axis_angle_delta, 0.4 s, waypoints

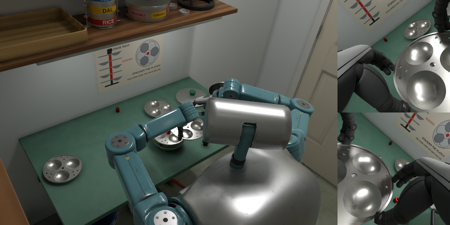R 514 -283 187, -2 15 -99, 99 14 0, 69, tips 15 5 124, 21 89 125, 4 89 125. L 503 -133 187, 0 -15 -99, -100 -3 0, 69, tips 11 -5 124, 20 -89 125, 4 -89 125. Base. Camera -210 503 1042, 60 -51 -62, -61 -79 6

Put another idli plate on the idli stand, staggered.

right position: 7.4 0.8 0.2; rotation: 0.17 -0.41 -0.89 1.1; gripper: 5.5; thumb: 0.8 0.4 0.1; index: 0.0 -0.1 0.0; middle: 0.0 0.0 0.0
left position: 7.4 0.3 0.3; rotation: -0.16 -0.08 -0.98 0.9; gripper: 6.8; thumb: 0.4 -0.1 0.1; index: 0.1 0.2 0.0; middle: 0.0 0.1 0.0
